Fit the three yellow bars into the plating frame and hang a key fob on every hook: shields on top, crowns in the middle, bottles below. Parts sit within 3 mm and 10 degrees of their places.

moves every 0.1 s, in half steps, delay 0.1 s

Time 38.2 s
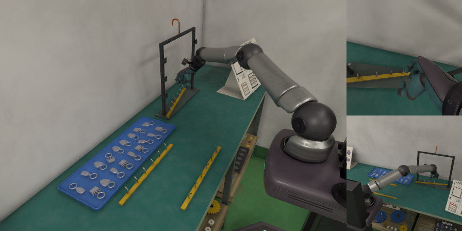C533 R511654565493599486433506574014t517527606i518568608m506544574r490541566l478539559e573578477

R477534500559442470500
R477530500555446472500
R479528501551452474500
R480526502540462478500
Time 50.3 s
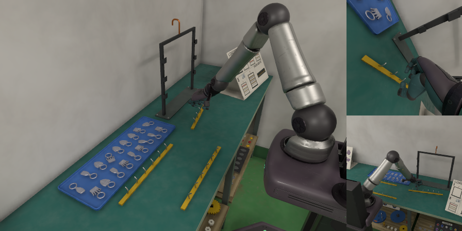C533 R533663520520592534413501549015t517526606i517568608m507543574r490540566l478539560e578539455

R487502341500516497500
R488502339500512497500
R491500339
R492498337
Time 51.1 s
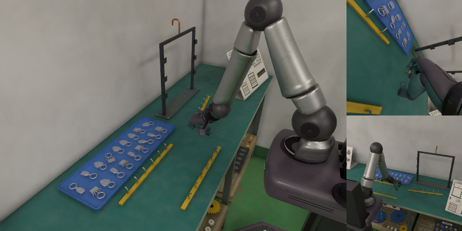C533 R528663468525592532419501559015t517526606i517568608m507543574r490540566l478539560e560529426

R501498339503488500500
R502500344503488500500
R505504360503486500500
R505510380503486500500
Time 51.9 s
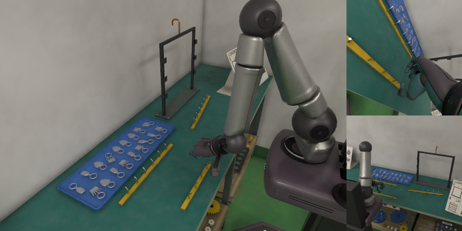C533 R528664425521590537413500550015t517526606i517568608m507543574r490540566l478539560e551530406

R502504497500498500500
R503500500
hold
hold
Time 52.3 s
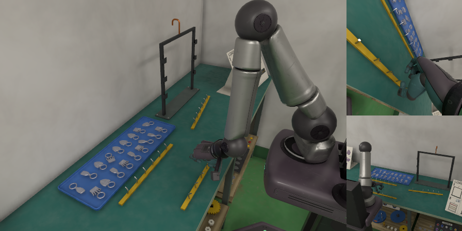C533 R528666423520590537413500549015t517526606i517568608m507543574r490540566l478539560e549531405

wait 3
R502500504
hold
hold
R503500502
hold
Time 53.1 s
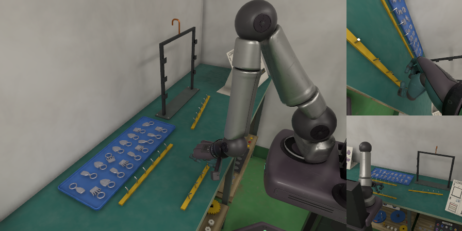C533 R528666423520590538412500548015t517526606i517568608m507543574r490540566l478539560e549531406

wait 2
R504516498
R502534497
R502548497
R501552498
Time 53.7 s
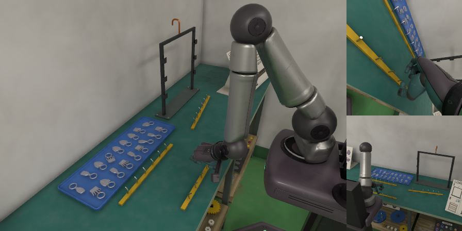C533 R528669423520590538412500548015t517526606i517568608m507543574r490540566l478539560e547533406

R503548500
R503542500e457546513
R503530500e469536511
R503522500t501505500i500495500
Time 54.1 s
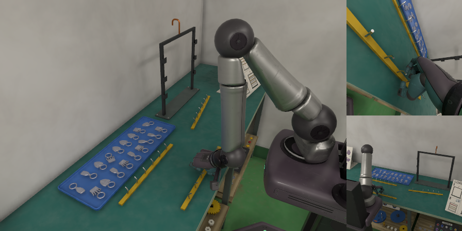C533 R528677423521590538413500548015t517526606i517568608m507543574r490540566l478539560e538542407

R502512501
R502508501i501495500
Ri500495500
Rt500501500
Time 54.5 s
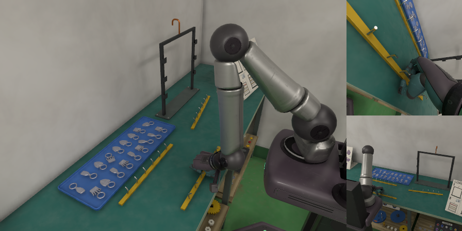C533 R528679423520590538413499549008t517531606i518564607m507543574r490540566l478539560e535545408

R504506498498500499500t500502500
Rt500499500i500496500
Rt500498500
hold
Rt501506498i501495498r500500499l501500499
Rt502513495i502490495m500500497r500500497l501500497
R507504498t502517492i503485492
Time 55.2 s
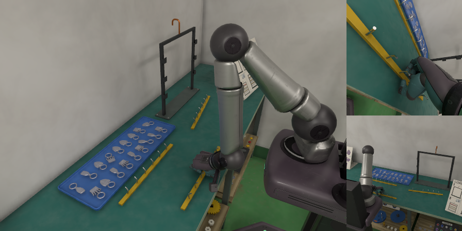C533 R528679423520591537413499549005t517532605i518561606m507543573r490540565l479539559e535545408

R504498498t502515494i502487494m500500497r500500497l501500497
Rt502515493m500500497r500500497l501500497
Ri503486493m500500497
Ri503485492m500500497r500500497l500500498
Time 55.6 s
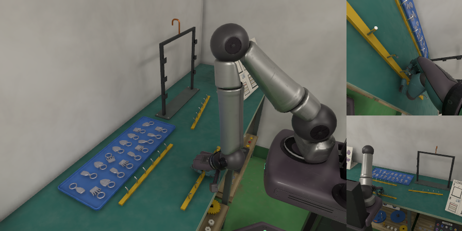C533 R528679423520591537413500549003t517534606i518561607m507543570r490540562l479539556e535545408

Rm500500497l500500498
Rt501515492i500484492m500500497r500501497
hold
Ri499485492m500501498l500501499
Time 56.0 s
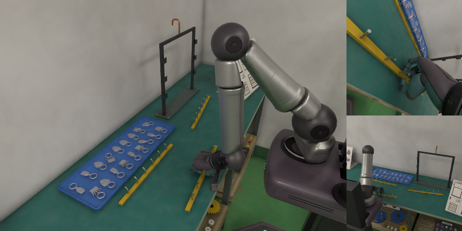C533 R528679423520591537413499549003t518534606i521560607m507543565r491541558l479539553e536545408

Rm500501498r499501498
R504500501
R504496501t502516490m500501499r499501499l500501499
R504490501
R504476501
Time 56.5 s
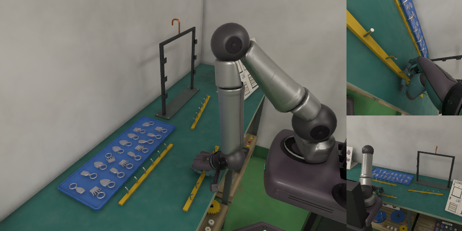C533 R528679423520591537413500549003t517534606i520560608m507544563r490542556l479540552e536545408

R503460500t502511494i500488493r500501499l500501499
R503440500t502506496i499492495m500500499
R503424500i500493496r500501499
R502406501t501509495i501492495
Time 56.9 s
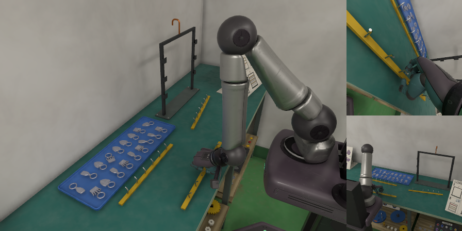C533 R528674423521590537413500549004t518534607i518560608m507545563r490543556l478542551e541539407

R502398501501498498500t501511495i502490495
R501412506509490489500t501512494i502489494m500500501
R500432513518478481500t501514492i503487493
R500450523526466470500t501516491i503486492
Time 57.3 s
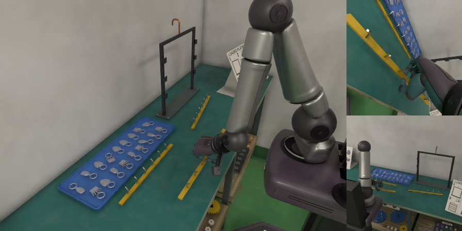C533 R528658423521590539412500547004t519533607i518560607m507545562r490543555l478542551e559525404

R497458533531460466500i502485491
R497460543534458463500t501517491i499484490
R496462548535456461500t502517491
R496464550535456461500
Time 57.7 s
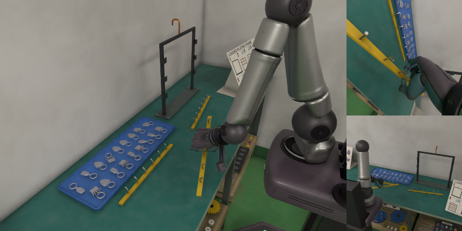C533 R528651428526578557405511529003t518534606i520560608m507545563r490543555l478542551e566521403

R497466553535454461500
R496466555534454463500
R496468558535454464500
R496468560535454464500
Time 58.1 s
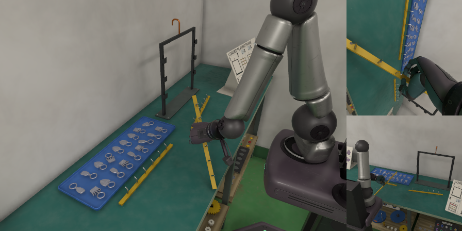C533 R527644438524559577404528509003t517534607i520560608m507545563r490543555l478542551e569520403

R497470563537454463500
R495470565537454463500
R497472566535454464500t503517489
R497472569535454464500
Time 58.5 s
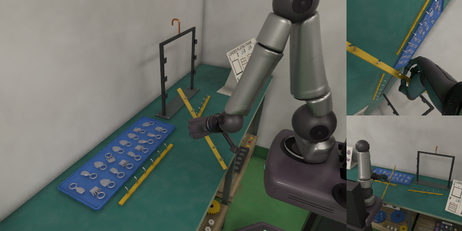C533 R525639448512537592412548492003t518534607i520560608m507545563r490543555l478542551e570520404

R498472572534454463500
R497472576534452463500
R496472580533452465500
R498474584533454467500
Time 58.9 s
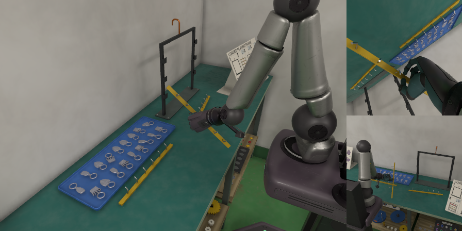C533 R523633460492518598428567482003t518534607i520560608m507545563r490543555l478542551e572519406

R497476582532456469500
R500482558523468477500
R501490531
hold
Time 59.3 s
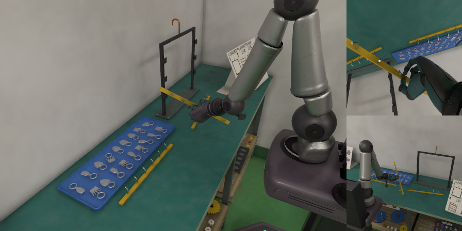C533 R521629473470504595446582480003t518534607i520560608m507545563r490543555l478542551e573519410

hold
hold
hold
R501492528509488492500
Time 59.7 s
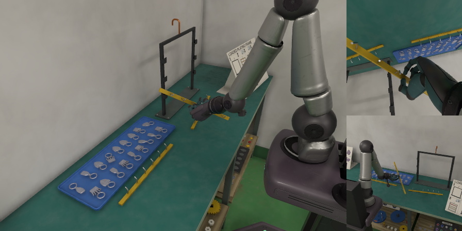C533 R521629474467503594449583480003t518534607i520560608m507545563r490543555l478542551e573519411

R500486556516474482500
R499482580523466477500
R501482587524462476500
R501484590524464476500e516506551
